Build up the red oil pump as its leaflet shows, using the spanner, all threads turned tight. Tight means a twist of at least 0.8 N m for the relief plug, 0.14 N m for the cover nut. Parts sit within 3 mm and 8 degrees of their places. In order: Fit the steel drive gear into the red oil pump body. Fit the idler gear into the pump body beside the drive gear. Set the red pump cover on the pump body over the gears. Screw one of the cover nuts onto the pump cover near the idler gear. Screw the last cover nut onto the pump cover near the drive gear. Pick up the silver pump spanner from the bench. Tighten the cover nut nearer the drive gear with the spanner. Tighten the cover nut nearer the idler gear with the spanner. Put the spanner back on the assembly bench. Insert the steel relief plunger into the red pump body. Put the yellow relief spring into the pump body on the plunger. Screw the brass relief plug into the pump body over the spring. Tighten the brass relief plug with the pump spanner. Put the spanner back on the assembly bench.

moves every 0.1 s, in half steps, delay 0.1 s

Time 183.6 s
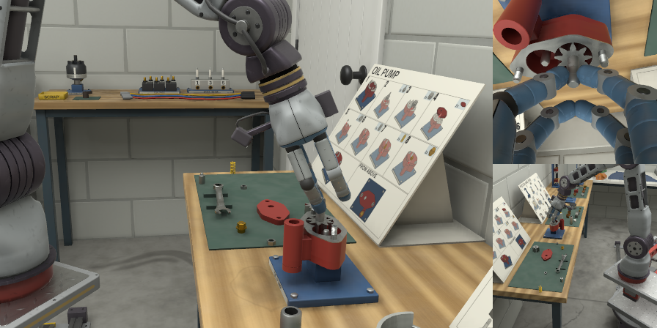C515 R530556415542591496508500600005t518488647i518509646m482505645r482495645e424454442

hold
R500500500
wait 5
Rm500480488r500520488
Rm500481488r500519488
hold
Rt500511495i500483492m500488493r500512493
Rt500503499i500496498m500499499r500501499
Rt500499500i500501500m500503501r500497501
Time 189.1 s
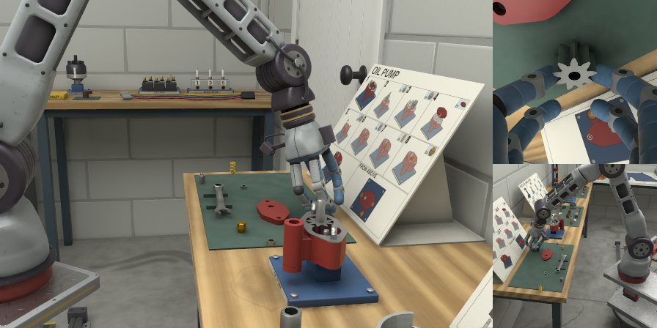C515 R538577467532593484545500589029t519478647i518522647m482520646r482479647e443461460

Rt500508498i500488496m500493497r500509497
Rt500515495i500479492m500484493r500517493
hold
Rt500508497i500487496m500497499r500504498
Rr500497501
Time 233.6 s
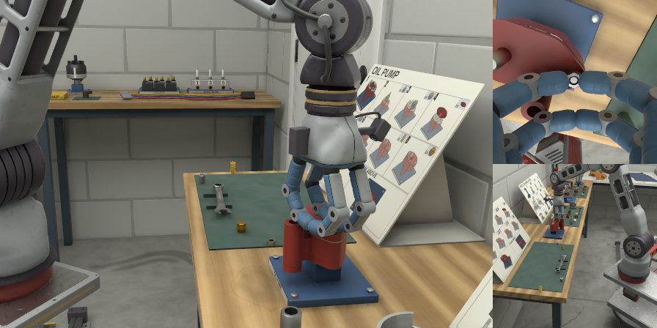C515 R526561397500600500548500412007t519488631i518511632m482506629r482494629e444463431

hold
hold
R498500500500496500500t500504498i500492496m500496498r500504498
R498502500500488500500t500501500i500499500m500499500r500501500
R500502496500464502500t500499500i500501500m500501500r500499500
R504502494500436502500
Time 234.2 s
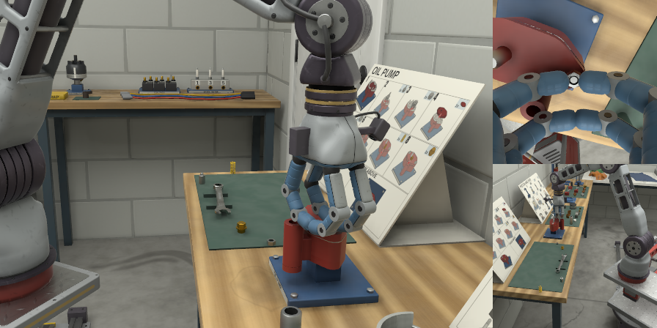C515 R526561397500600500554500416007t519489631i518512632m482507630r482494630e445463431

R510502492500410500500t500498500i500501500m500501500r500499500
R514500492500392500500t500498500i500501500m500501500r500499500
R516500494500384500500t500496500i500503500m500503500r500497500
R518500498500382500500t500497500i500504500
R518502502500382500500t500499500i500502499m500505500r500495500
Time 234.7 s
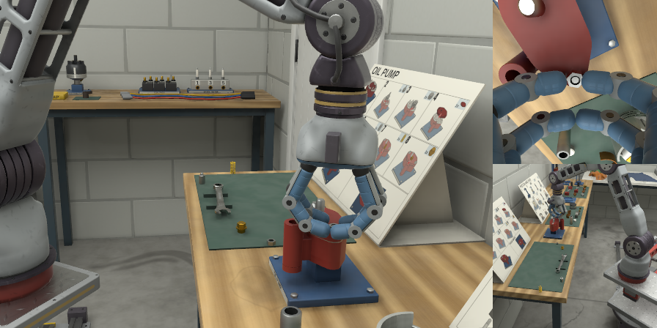C515 R529561395500600500600500492014t519485631i518514632m482509630r482491630e448465430

R516500506498384500500i500500499r500495500
R514500508498384500500t499501500m500504501r500496501
R514500512500382500500
R510500514500382500500
R506500516500384500500
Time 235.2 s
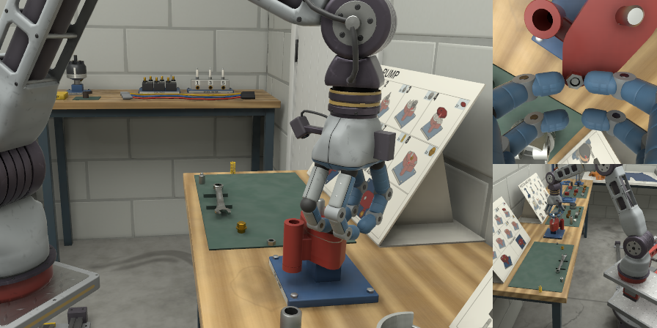C515 R533561397500600500553500585015t518485631i518515631m482514631r482486630e450466430

R502500518500384500500t500501500i500499500
R500500518500386500500t500503500i500498500m500498500r500502500
R498500514500404500500t500506500i500494500m500495500r500505500
R496500510500428500500
R498500506500460500500t500500499i500494500m500495500r500505500
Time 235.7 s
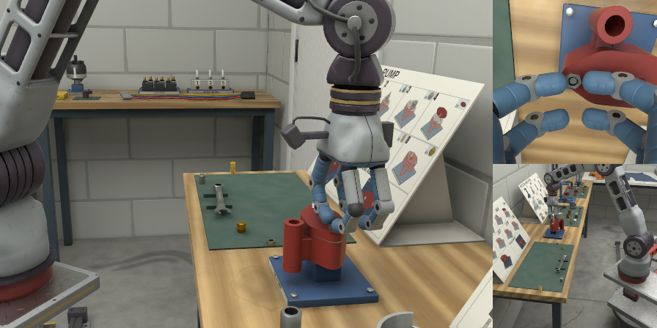C515 R533561401500600500464500593011t518487631i518514631m482513631r482488630e450466432

Ri500499499m500495500r500505500
Rm500495500r500505500
R500500498500508500500t500502499i500497498m500498499r500501499
R502500496500534500500t500504499i500493497m500496497r500504497
R504500490500564500500t500507497i500489495m500492494r500507495
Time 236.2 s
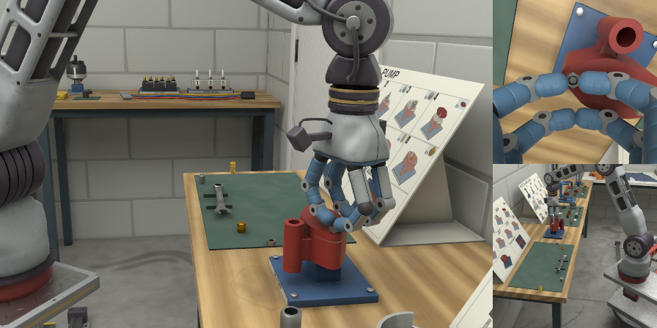C515 R533561402500600500453500588008t518487630i518511631m482507631r482493631e450466432

R502500486500590500500i500488494r500508495
R500502484500608500500t500508496
R496502482500616500500
R492502482500616500500
R488502484500616500500
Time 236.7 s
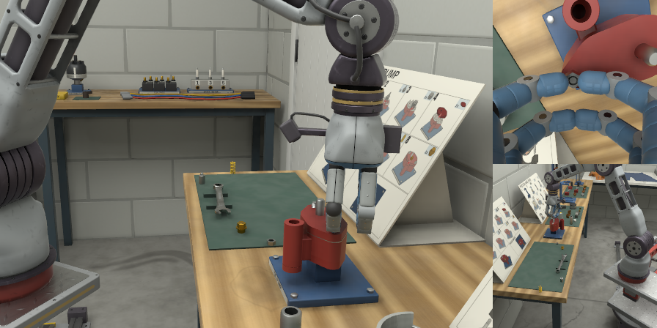C515 R533561398500600500542500591007t518488631i518511632m482506630r482494629e450466430

R486502486500618500500
R482502490500618500500
R480502494500618500500
R480502498502616500500
R480502502502616500500
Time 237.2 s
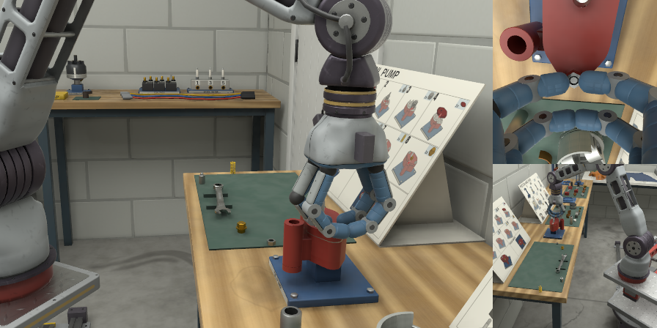C515 R530561395500600500600500504007t518488631i518511632m482506630r482494629e447465430

R480502506500618500500
R482502508500614500500
R486502510500596500500
R490502508500572502500t500505497i500490495m500494497r500506497
R494502506500538502500t500502499i500496498m500498499r500502499
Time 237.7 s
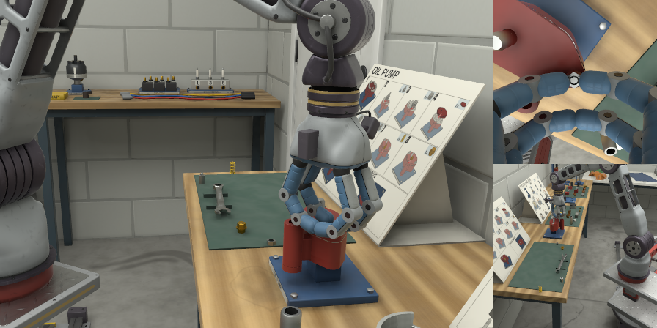C515 R526561397500600500558500419007t518489631i518511632m482506630r482494629e444463431

R496502502500504500500t500499500i500501500m500501500r500499500
R500502496500466500500
R504502492500436500500t500498500i500501500m500501500r500499500
R510502492500410500500t500498500i500501500m500501500r500499500
R514500492500392500500t500496500i500503500m500503500r500497500
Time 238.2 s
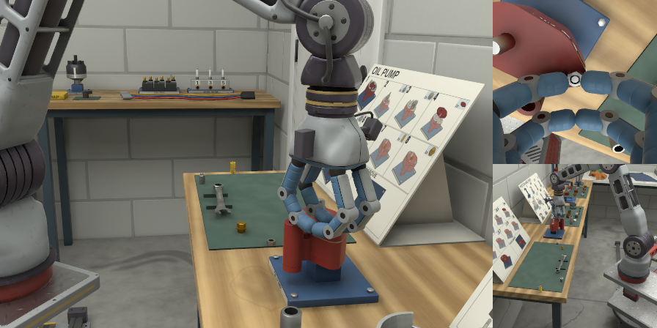C515 R526562396500600500569500428009t518488631i518513632m482507630r482493630e445463431

R516500494500384502500i500504500m500504500r500496500
R518500498500382500500t500498500i500504500
R518502502500382500500i500501499m500504500r500496500
R518500504498382500500t500501499i500499499m500503500
R516500508498382500500i500498499r500497501
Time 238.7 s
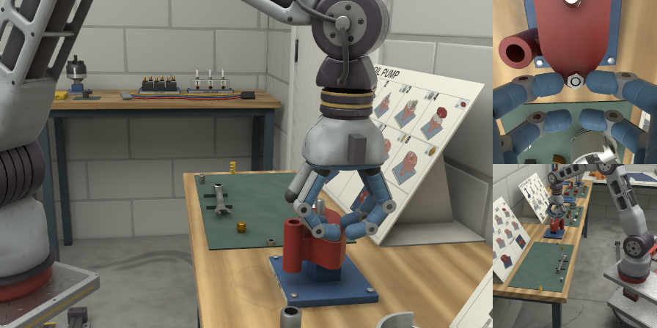C515 R531562396500600500594500535017t518484631i518517632m482512630r482488630e449466430

R512500512500384500500m500502501
R510500516500384500500
R508500518500382500500t500501500
R504500518500382500500i500499500
R498500516500386500500t500502501i500498500m500498500r500502500
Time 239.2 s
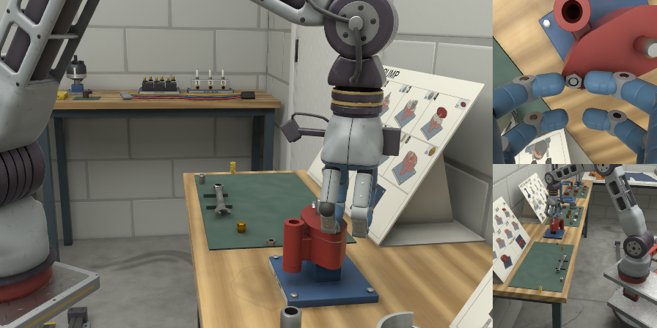C515 R534562399500600500511500599014t518485630i518515631m482514631r482486631e450466431

R496500514500404500500t500505500i500495500m500495500r500505500
R496500510500428500500i500495500
R498500506500460500500t501500500i500495500m500495500r500505500
R500500504500486500500t500499500m500495500r500505500
Ri500499500m500495500r500505500
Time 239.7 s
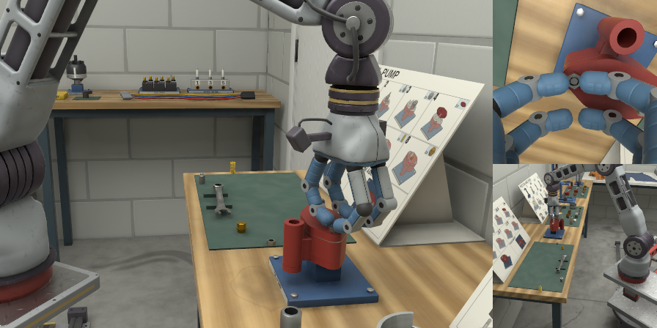C515 R533562402500600500448500585008t518488631i518511631m482509631r482491631e450466432

Rt500502499i500497499m500498499r500502499
R500500498500506500500t500504497i500494496m500496496r500504496
R502500494500534500500
R504500490500566500500t500506498i500492496m500495497r500505497
R502500486500592500500t500506497i500491495m500494497r500505497
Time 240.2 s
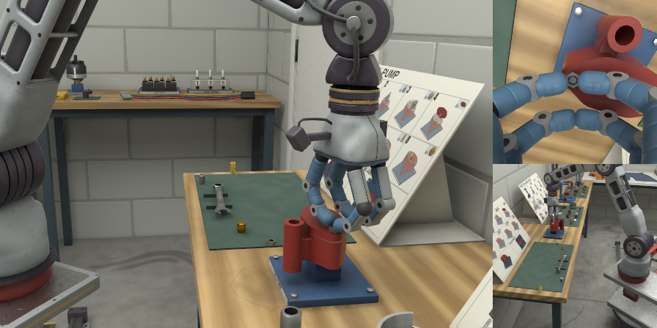C515 R533562401500600500463500593007t518487631i518511631m482506629r482494629e450466432

R500500482500608500500i500490495r500506497
R496502482500616500500t500507496i500489493m500493496r500507496
R492502482500618500500
R488502484500618500500
R486502486502616500500
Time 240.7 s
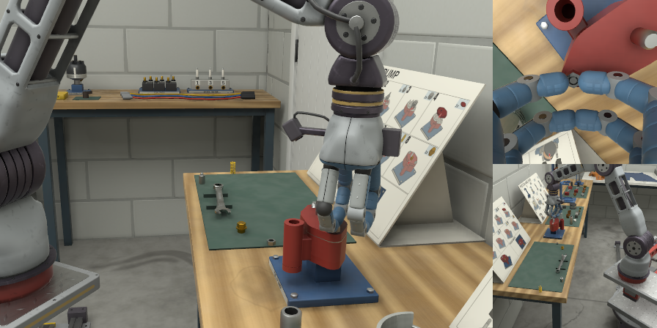C515 R533562397500600500551500586007t518488631i518511631m482506629r482494629e450467430

R482502490502616500500
R480502494500618500500
R480502498500618500500
R480502502500616500500
R482502506500616500500
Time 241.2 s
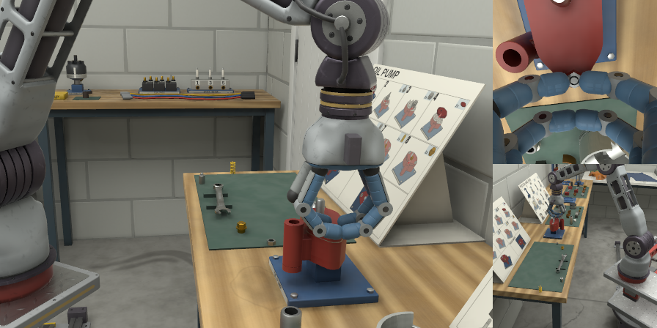C515 R529562395500600500598500482007t518488631i518511631m482506629r482494629e447465430

R482502510500614500500
R486502510500596500500
R490500508502572502500t500505497i500490495m500494497r500506497
R494500504502538502500t500501499i500496499m500498499r500502499
R498502502500504500500t500499500i500499500m500501500r500499500
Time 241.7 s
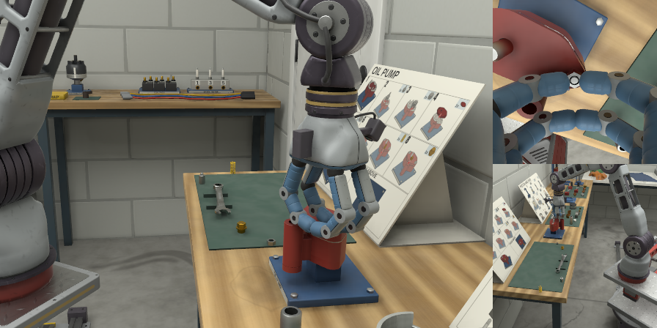C515 R526562397500600500551500414007t518489631i518512631m482506629r482494629e445463431

R500502496500468500500i500501500
R504502494500436500500t500498500m500501500r500499500
R510502492500408500500t500498500i500501500m500501500r500499500
R516500492500392500500t500496500i500503500m500503500r500497500
R516500494498384500500t500497500i500504500
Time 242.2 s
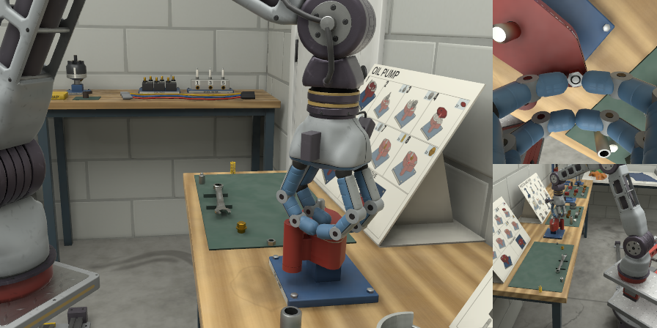C515 R527562396500600500587500451011t518487631i518514632m482508630r482492630e446464430

R518500498498382500500
R518500502500382500500t500501500i500500499m500504500r500496500
R518500504500382500500m500504501r500496501
R516498508500384500500i500498499
R512500512500384500500r500498501
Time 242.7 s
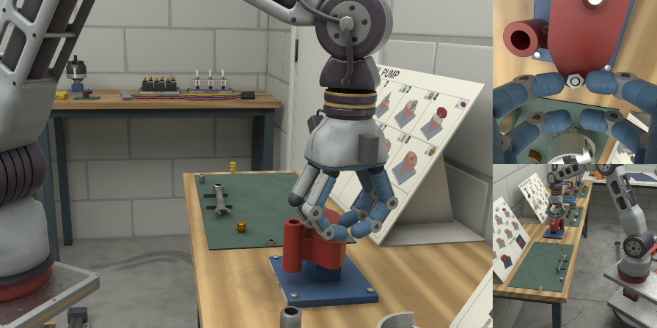C515 R532562396500600500584500555015t518485631i518516631m482513630r482487630e450466430

R510500516500382500500
R506500518500382500500m500501500
R502502518500384500500i500499500
R500500516500386498500t500502500i500498500m500498500r500502500
R498500514500404498500t500505500i500495500m500495500r500505500
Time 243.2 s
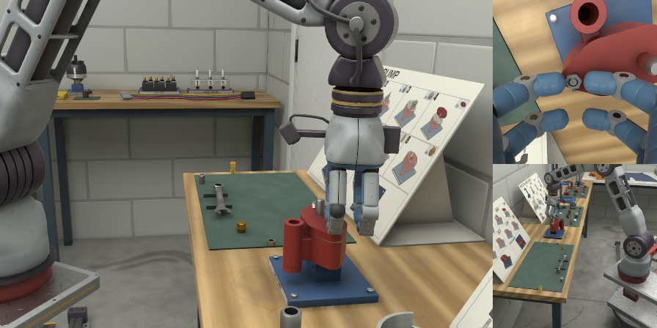C515 R534562400500600500490500600013t518486631i518515631m482514631r482486630e450466431

R496500510498428500500t500505500i500495500
R498500506498460500500t500500499i500495500m500495500r500505500
Rt500499499i500499500m500495500r500505500
Rm500495500r500505500
R500500498500508500500t500502499i500497498m500499499r500501499
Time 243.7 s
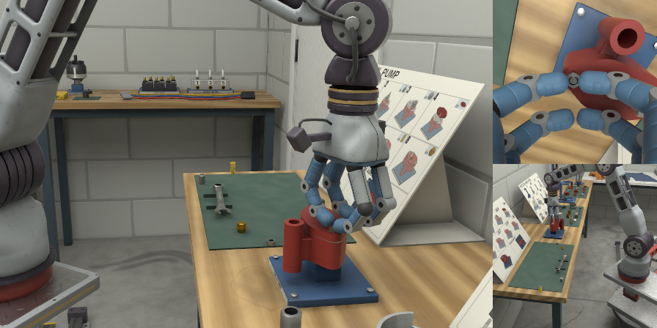C515 R533562402500600500448500585008t518487631i518511631m482508631r482493631e449466432

R502500494500534500500t500504498i500494497m500496497r500504497
R504500490502564500500t500506498i500492496m500495496r500505496
R502500486502590500500t500506497i500491495m500494496r500506496
R500502484500608500500t500506497i500490495m500494497
R496502482500616500500t500507496i500489494m500493496r500507496
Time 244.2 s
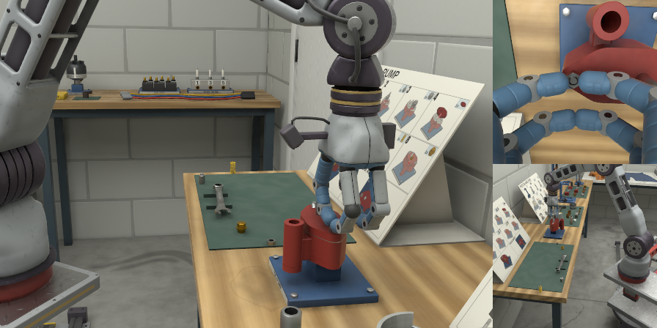C515 R534562400500600500489500599007t518488631i518511631m482506630r482494629e450466431

R492502482500618500500i500488493
R488502484500618500500
R486502486502616500500
R484502490502616500500
R482502494500618502500
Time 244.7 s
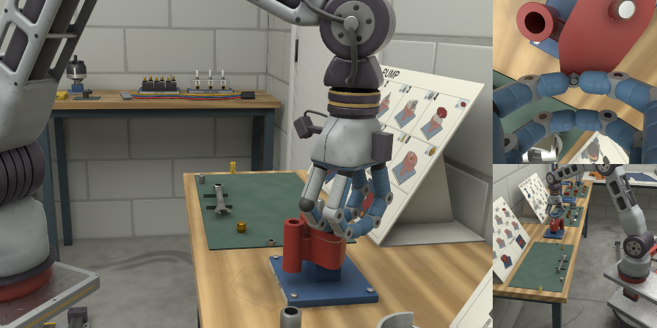C515 R532562396500600500588500547007t518488631i518511631m482506629r482494629e449466429

R480502498500618502500
R480500502500616500500
R480500506500616500500
R482502508500614500500
R486502510500596500500
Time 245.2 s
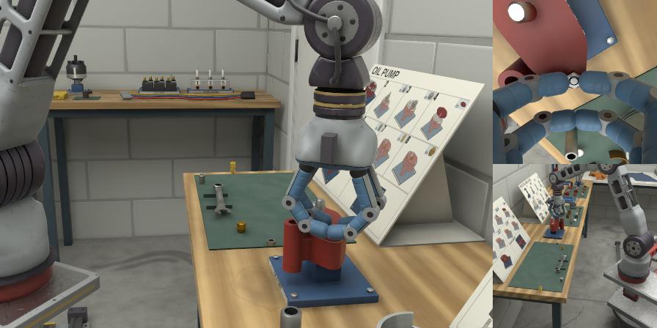C515 R527562396500600500582500443007t518488631i518511632m482506629r482494629e445464431

R490500508500572500500t500505497i500491495m500494497r500506497
R494500506502540500500t500502499i500497498m500498499r500502499
Rt500499500i500501500m500501500r500499500
R496500500500502500500
Rt500498500i500501500m500501500r500499500
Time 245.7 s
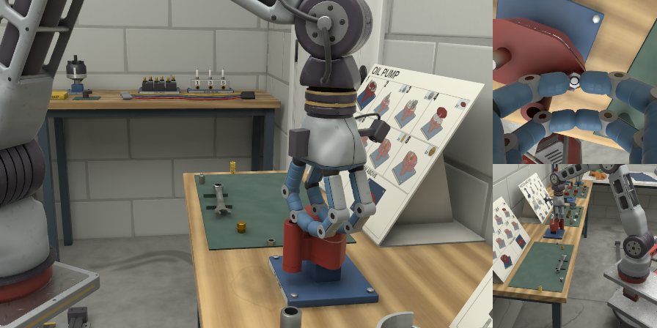C515 R526562397500600500549500413007t518489631i518512632m482507630r482494630e444463431

Rt500498500i500501500m500501500r500499500
Rt500496500i500503500m500503500r500497500
Rt500495500i500505499m500508500r500492500
Rt500497499i500504499
Rt500499500i500502499m500506501r500494501
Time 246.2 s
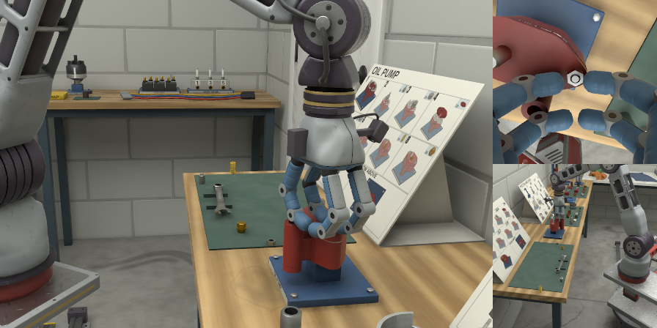C515 R525562397500600500549500413016t518483631i518516631m482512630r482488630e444463431

hold
Rr500498501
Rm500501500
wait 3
R500498502t500499500i500501500m500502500r500498500
R498484506500498500500i500502500
R494468514498498498500
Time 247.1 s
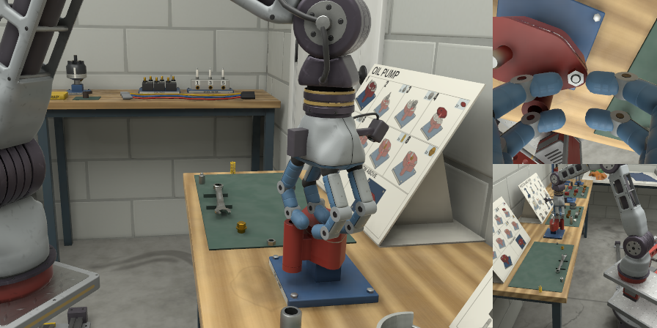C515 R525561398500600500549500413018t518483631i518517631m482517630r482483631e444463431

R482456538496496490500t500499500
R468456568494492482500
R454468596494486480500
R448492610496482486500
R452530606502482502500
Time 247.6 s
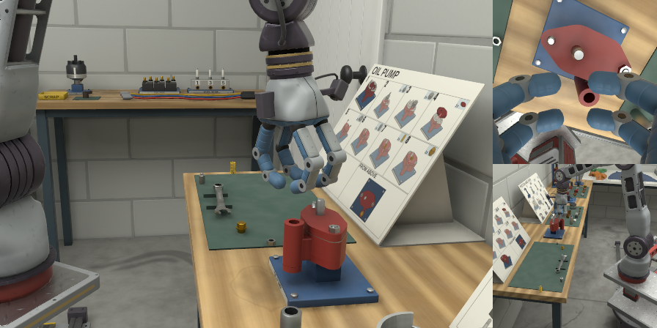C515 R516552418513599496557489418021t518482631i518519631m482518631r482482631e423454443

R460562594506486518500
R472582572506490522500
R480586552504494516500
R486572530502498508500
R492550516502500504500
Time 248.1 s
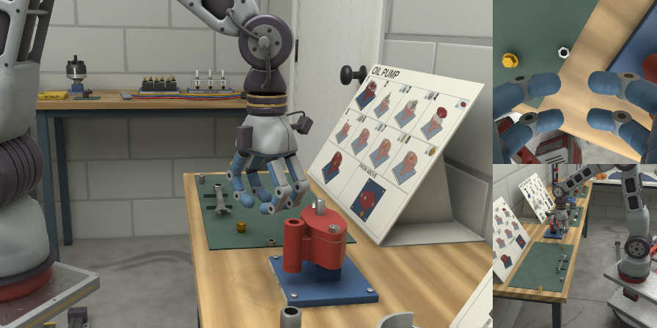C515 R509571436501600499564499423021t518482631i518519631m482518631r482482631e430456446

R498524508
R500508502
R500500500
hold
R502500502500498500500t500501500i500499500m500499500r500501500
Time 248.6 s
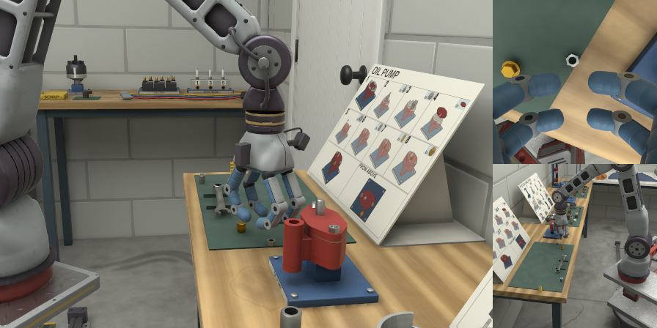C515 R508575437500600500564500423021t518482631i518519631m482518631r482482631e432456446

R508502508500496500500
R516508516500494500500
R524518526500490500500
R528526530500486500500
R524532526500486500500
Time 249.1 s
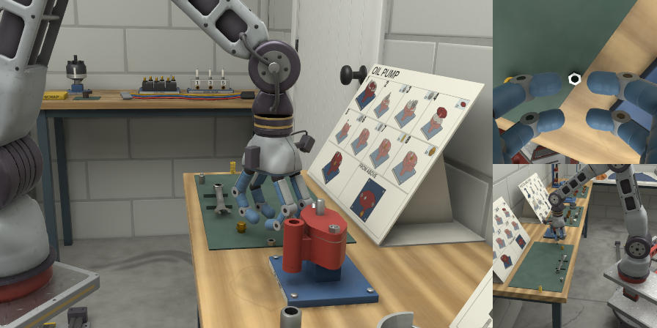C515 R513578442500600500570500429019t518483631i518518631m482517630r482483631e438458447

R516534516500488500500
R508530508
R502524502
R500514500
hold
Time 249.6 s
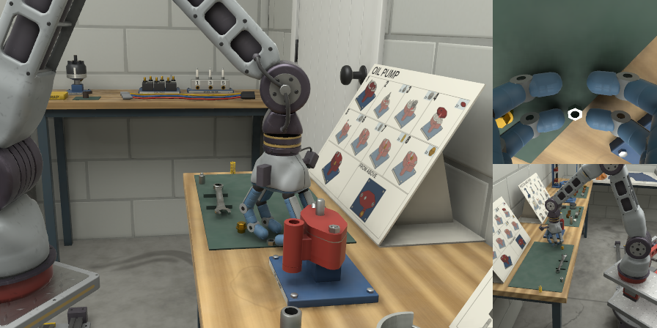C515 R515585444499600500574500432019t518483631i518518631m482517630r482483631e443461448

R500500500500498498500
Rt500503500i500496500m500497500r500504500
R500500500500500500500t500505500i500495500m500495500r500505500
Ri500495500r500505500
Rt500504500i500495500m500495500r500505500
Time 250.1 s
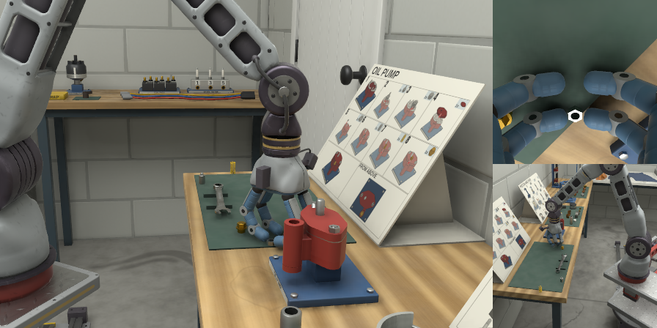C515 R515585444500600500574500433013t518486631i518514631m482514631r482486631e443461448

Rt500503500i500495500m500495500r500505500
Rt500503500i500495500m500499500r500501500
R500500500t500504500i500495500m500500499
Rt500504500i500495500m500500499r500500499
Rt500504500i500496500
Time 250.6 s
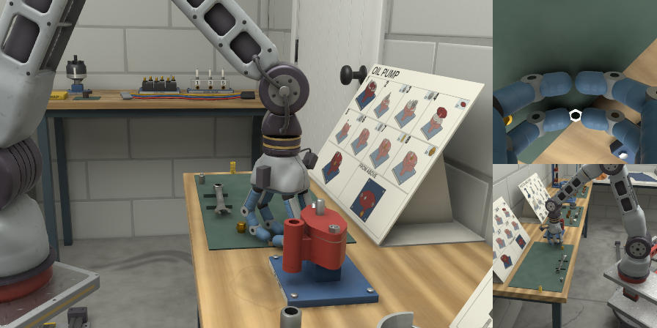C515 R515585444500600500574500433001t518491631i518508631m482513631r482488631e443461448

Rt500502500i500499500r500501499
Rt500501498i500497498m500496499r500505498
hold
Rt500501498i500496497r500505498
Ri500497498
hold
R500494500m500496498
R500484500500498500500
R500476500500490500500m500496498
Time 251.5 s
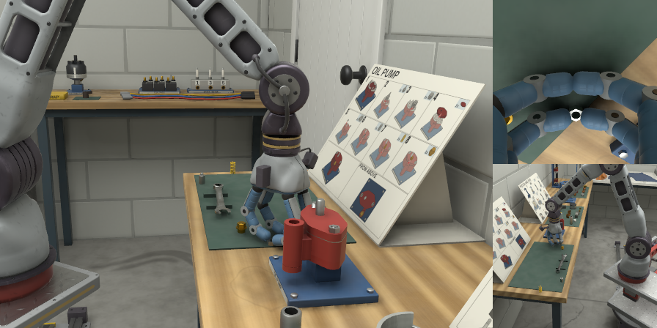C515 R515584444500600500574500433000t518492630i518505630m482512631r482489631e442460448

R500474498500476500500
R502472496500460500500
R502468492500448500500
R504466490500438500500
R504468486500434500500
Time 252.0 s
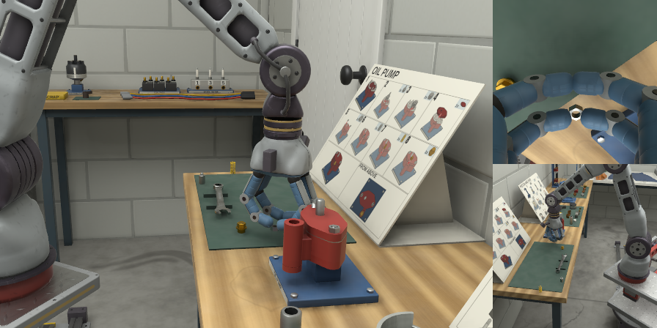C515 R516577443500600500590500456000t518492630i518505630m482512631r482489631e439459448

R506470484500432500500
R506470482500430500500
R506474482500430500500
R506476480498432500500
R508476478498432500500
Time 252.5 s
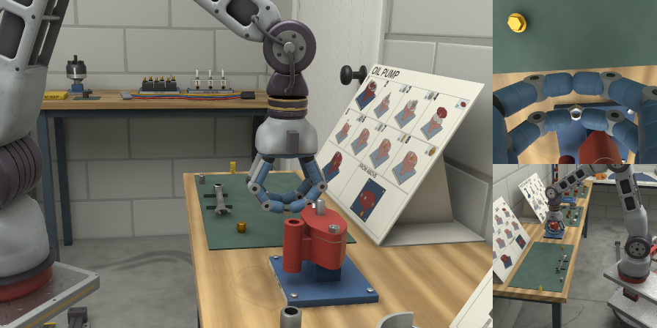C515 R517569439500600501598500518000t518492630i518505630m482512631r482489631e436458446

R508476476500432500500
R508476472500430500500
R510476470500430500500
R510476466500436500500
R512478464498442500500
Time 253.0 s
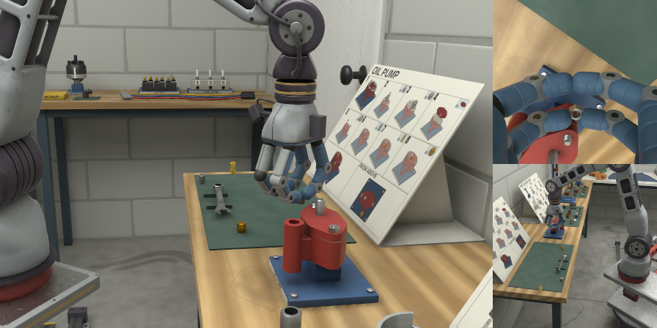C515 R519562431500600500567500574000t518492630i518505630m482512631r482489631e435458444

R510486466498452500500
R510494472500468500500
R508498482500482500500
R502500492
hold
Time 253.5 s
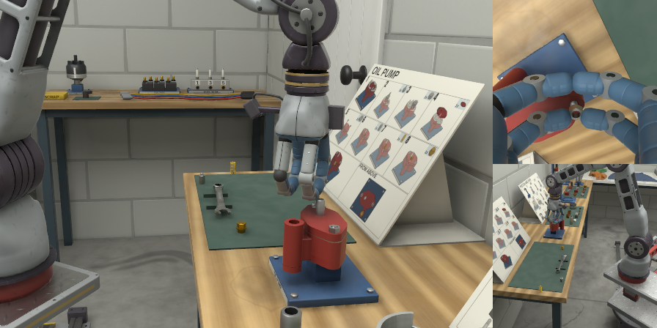C515 R522559424500600500535500594000t518493630i518505630m482512631r482489631e437458442

R500500500
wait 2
R500502500
R500506500
R500508500
R500506500
